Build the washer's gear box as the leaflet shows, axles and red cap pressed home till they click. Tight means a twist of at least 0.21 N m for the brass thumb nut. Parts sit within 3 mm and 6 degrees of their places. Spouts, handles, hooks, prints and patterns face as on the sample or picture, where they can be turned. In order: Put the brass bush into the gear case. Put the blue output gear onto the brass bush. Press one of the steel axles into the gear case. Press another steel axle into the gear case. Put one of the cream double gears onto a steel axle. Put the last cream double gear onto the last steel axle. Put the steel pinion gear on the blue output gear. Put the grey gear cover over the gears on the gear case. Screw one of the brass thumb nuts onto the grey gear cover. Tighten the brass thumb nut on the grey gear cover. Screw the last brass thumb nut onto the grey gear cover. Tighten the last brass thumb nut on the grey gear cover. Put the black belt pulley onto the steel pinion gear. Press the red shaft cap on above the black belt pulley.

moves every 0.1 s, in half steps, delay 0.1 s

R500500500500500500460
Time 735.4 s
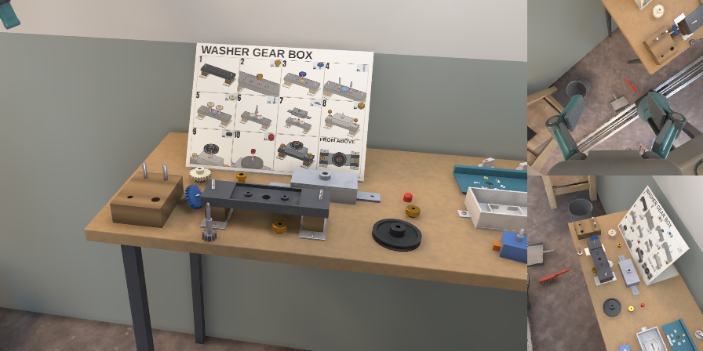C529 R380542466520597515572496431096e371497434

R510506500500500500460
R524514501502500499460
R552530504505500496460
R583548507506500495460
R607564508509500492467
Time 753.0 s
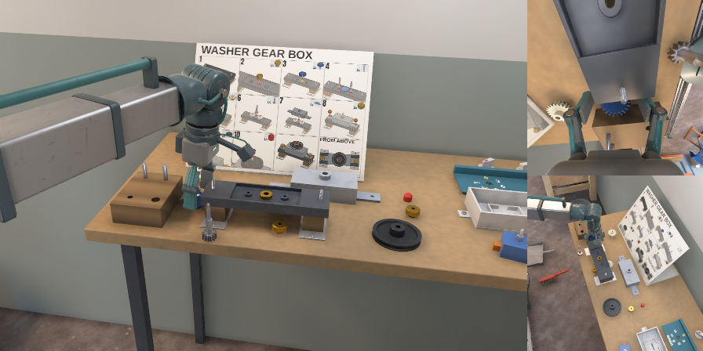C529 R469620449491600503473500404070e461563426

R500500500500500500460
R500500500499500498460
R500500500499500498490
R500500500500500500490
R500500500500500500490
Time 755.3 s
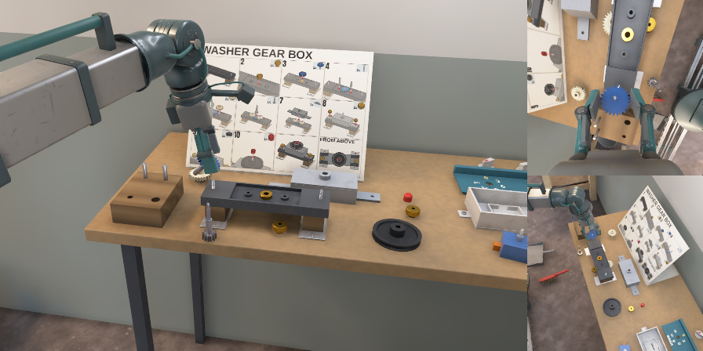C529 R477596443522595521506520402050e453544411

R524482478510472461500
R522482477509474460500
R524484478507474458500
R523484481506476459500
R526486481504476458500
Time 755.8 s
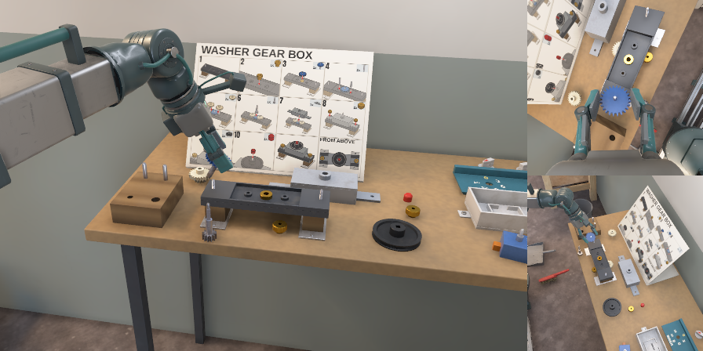C529 R482592438542585532530520407050e446546400

R530488483504476458500
R534492485503478456500
R538496490502478458500
R549506497500480456500
R558514505500482459500
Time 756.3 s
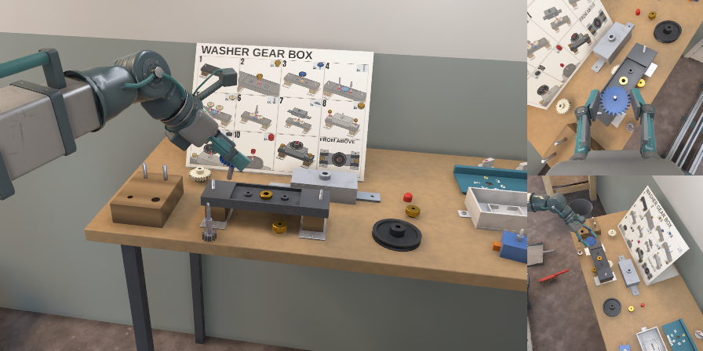C529 R488591435558570542549510414050e442552391

R564528518499486467500
R563536527500490477500
R553536527
R540528521
R524518514500500497500
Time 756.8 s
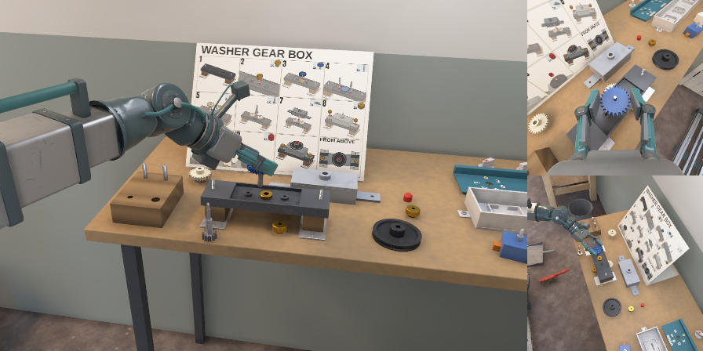C529 R500596439567558546557500418050e448562391

hold
hold
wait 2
R499502498
R499504498
R499508498
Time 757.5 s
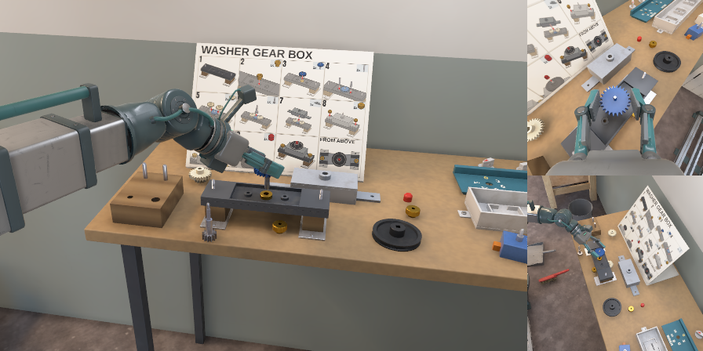C529 R502598440567557547557500418050e450565393

R499510498
R498512501
R498512501
R500514500
R500514500
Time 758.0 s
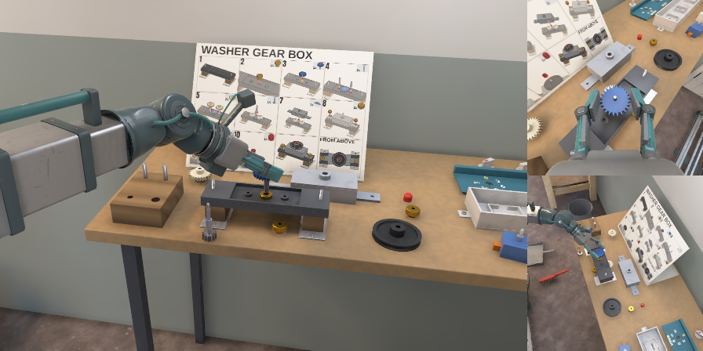C529 R502600440567557546557500418050e450566393

R500514500
R500514500
R500514500
R500514500
R500514500
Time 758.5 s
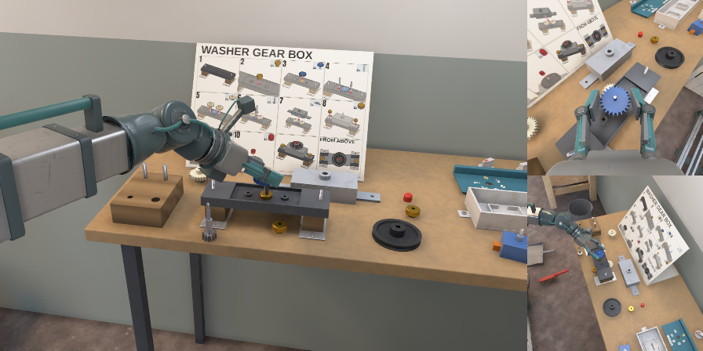C529 R502603440567557547557500418050e450569393

R500514500
R500514500
R500514500
R500512500
R500512500
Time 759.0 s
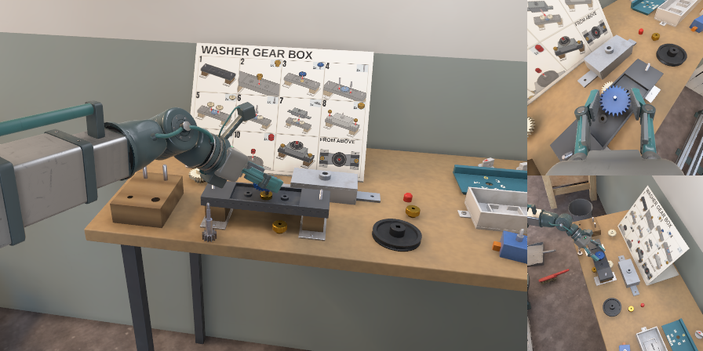C529 R502606440567557546557500418050e450571393

R500514500
R500514500
R500514500
R500514500
R500512500
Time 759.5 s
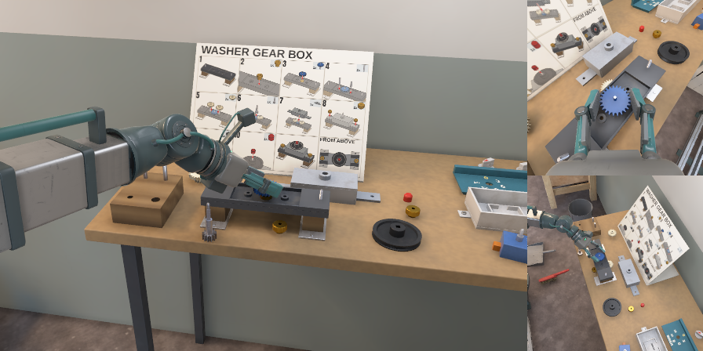C529 R502608440567557547557500418050e450573393

hold
hold
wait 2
R500500500500500500510
R500500500500500500508
hold
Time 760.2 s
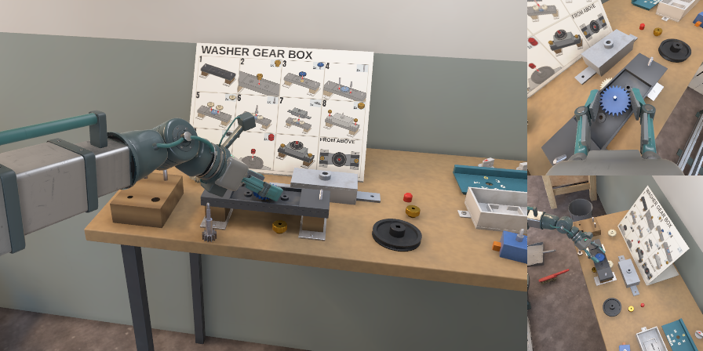C529 R502610440567557546557500418050e450574393

hold
hold
hold
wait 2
R495486497
R486472496500500500465
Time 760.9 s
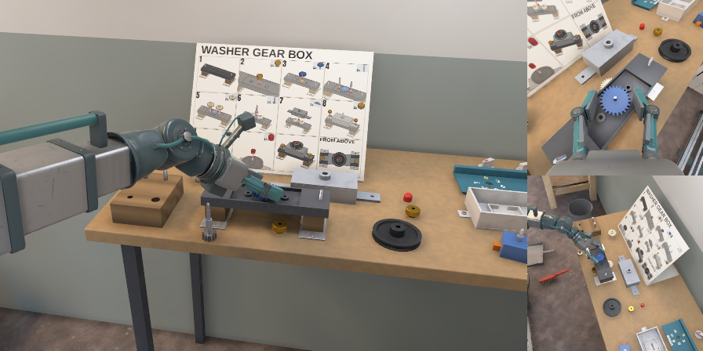C529 R502610440567557546557500418058e450574393

R468464498497496503500
R445462506494494505500
R417468515488488510500
R393474527484486513500
R377478535481482515500
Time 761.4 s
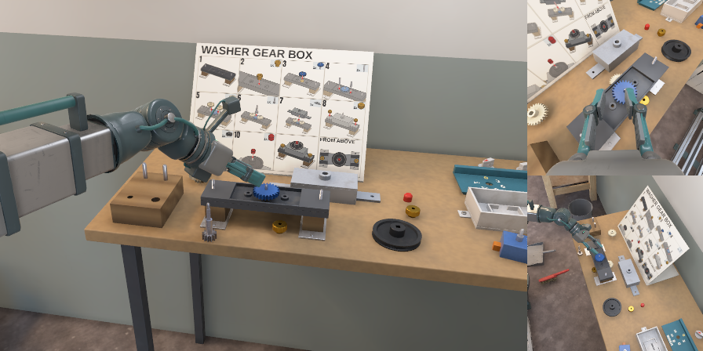C529 R493603441564561547560498420025e445568393

R369480539481480518500
R365480540481478518500
R365480540482476519500
R363480541482476519500
R365480540484476518500
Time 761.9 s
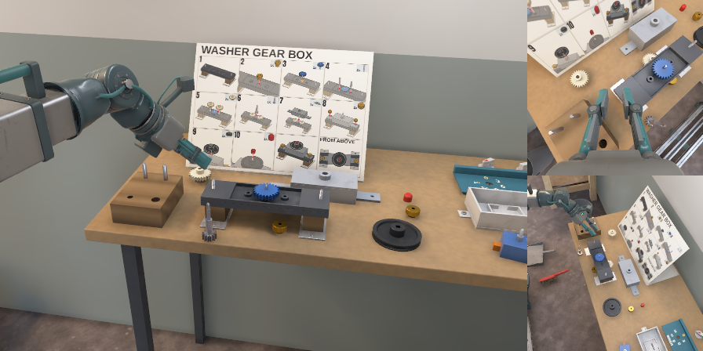C529 R466599449549574546571496430023e430559399

R369482539485476517500
R380484536487478516500
R401494531489480514500
R423506526492484512500
R452518521
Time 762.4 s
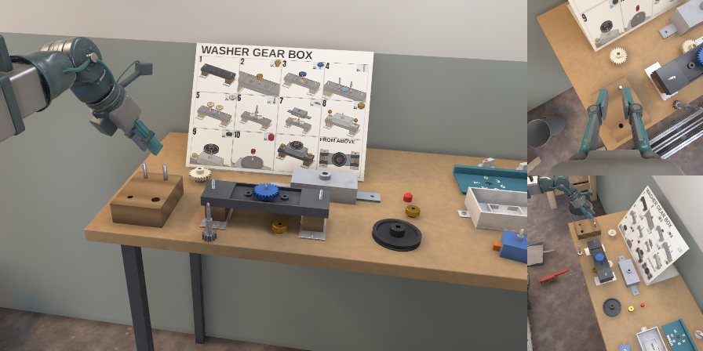C529 R443596456534583545581498441023e417551406

R476524515
R491520508500498503500
hold
hold
hold
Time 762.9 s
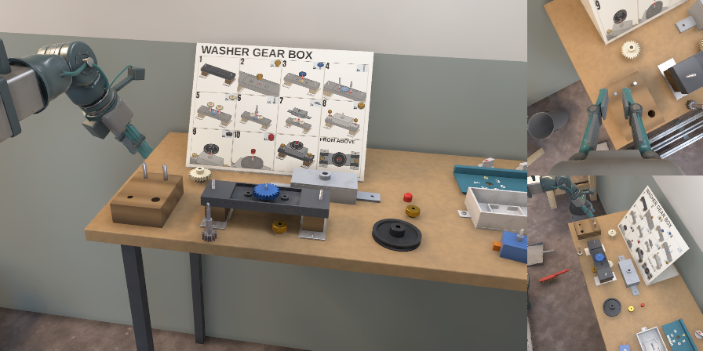C529 R438599458530584544583500444023e414553409

hold
R503512503
R504522505
R506534508
R508540509
R506538508
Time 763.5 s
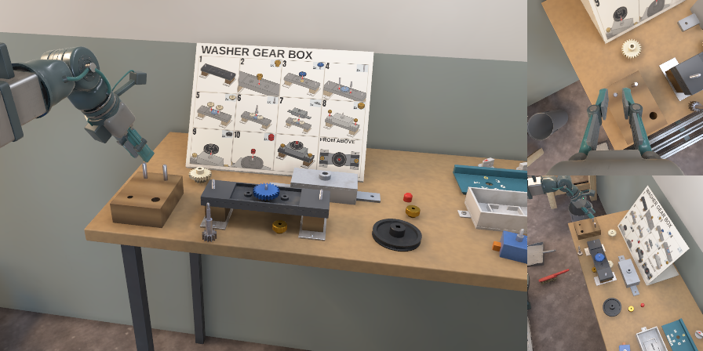C529 R439602459530584544583500444023e415556410

R505532506
R503520503
R501510502
hold
hold
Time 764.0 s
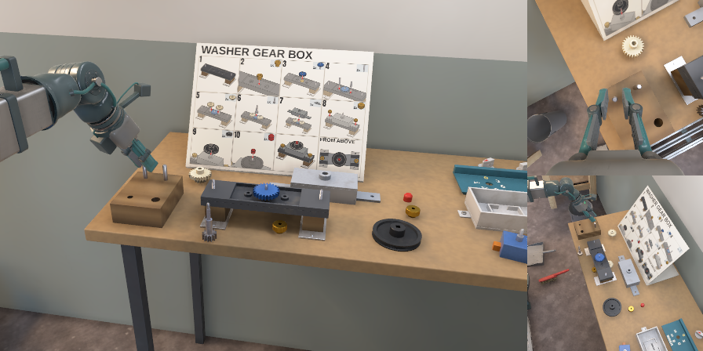C529 R440608460530584545583500444023e416560411

hold
R500500500500500500477
hold
hold
hold
hold
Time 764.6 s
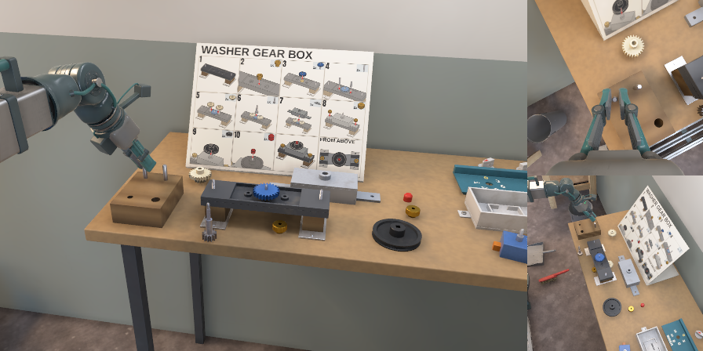C529 R440608460530584545583500444008e416560411

hold
hold
hold
R500484500
R500466500
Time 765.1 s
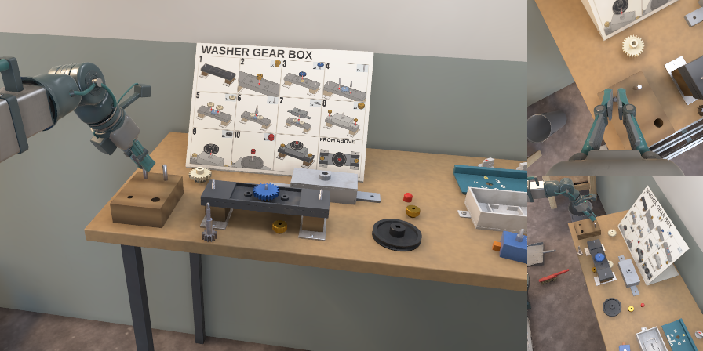C529 R440608460530584545583500444007e416560411

R506436498
R516414495500502500500
R543408486500506500500
R569414477500508500500
R599438469500512500500
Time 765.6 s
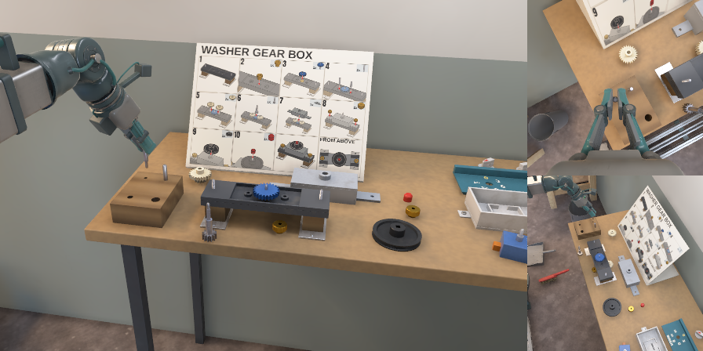C529 R442596459531584544582500443007e417550410

R618462461500514500500
R631482456500518500500
R637494453500518500500
R638498455499518498500
R638500455499518498500
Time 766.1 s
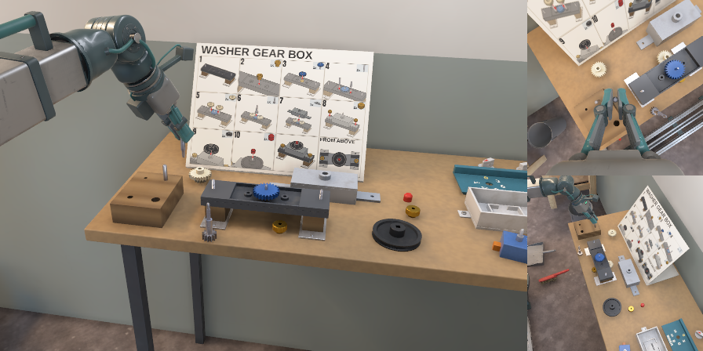C529 R464588452534585541576501435007e435543406

R631508456499516498500
R621520459500516500500
R593540469500512500500
R563558480
R534560488
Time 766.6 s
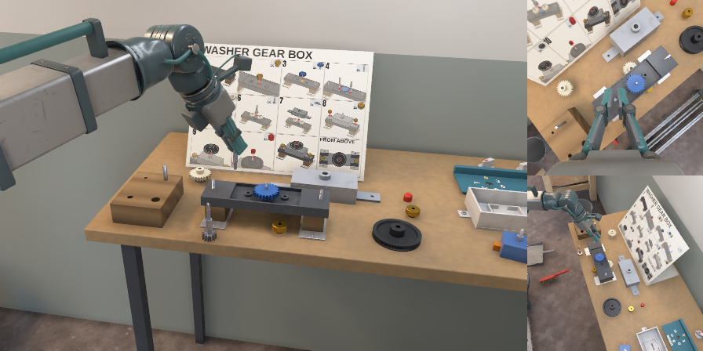C529 R490591444538585537569500428007e454546402

R515550493500502497500
hold
R502514499
R500506500
hold
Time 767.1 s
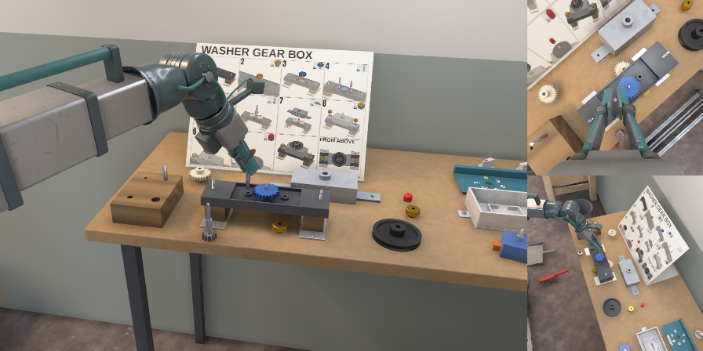C529 R494599442540584536568500426007e457553401

hold
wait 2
R500504500
R500508500
R500510500
R500512500
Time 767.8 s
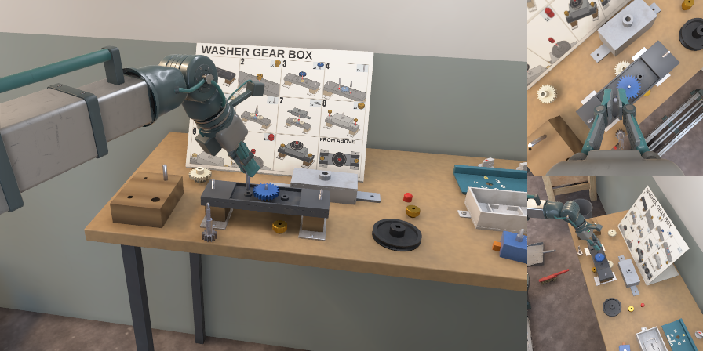C529 R494600442540584536568500426007e457554401

R500512500
R500512500
R500512500
R500514500
R500514500
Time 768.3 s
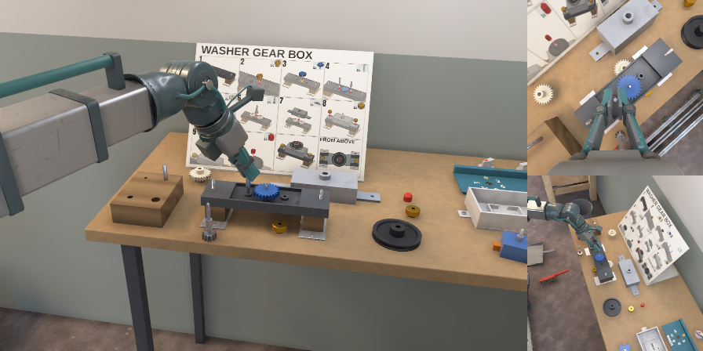C529 R494603442540584536568500426007e457556401

R500512500
R500508500
hold
R500502500
hold
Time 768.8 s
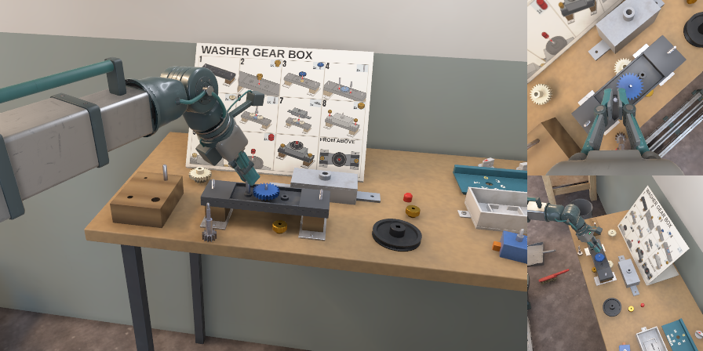C529 R494605442540584536568500426007e457558401

hold
R500506500
R500512500
R500516500
R500522500
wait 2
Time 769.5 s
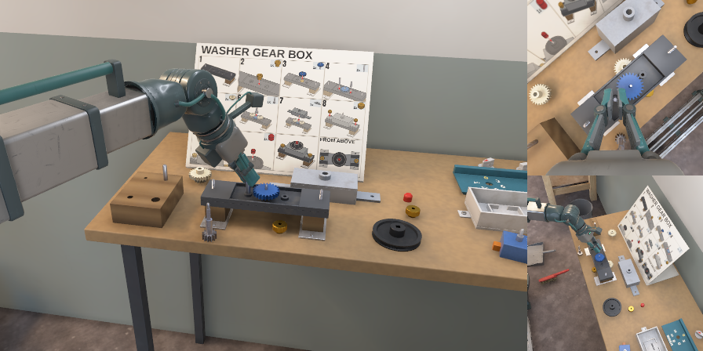C529 R494605442541584537568500426007e457558401

hold
R500510500
R500502500497500503510
R500500500497500503508
hold
hold
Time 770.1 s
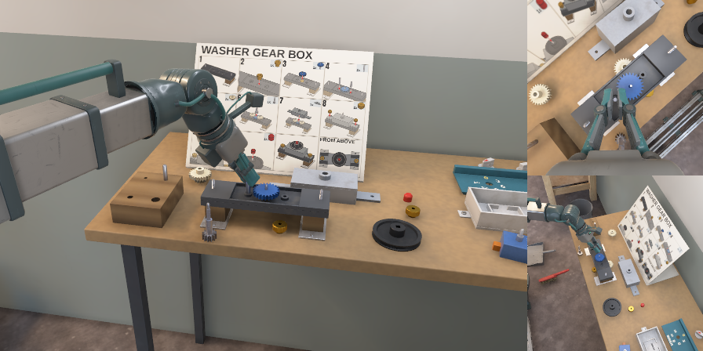C529 R494605442540584537568500426007e457558401

hold
hold
hold
hold
R497484497
R489470496500500500507
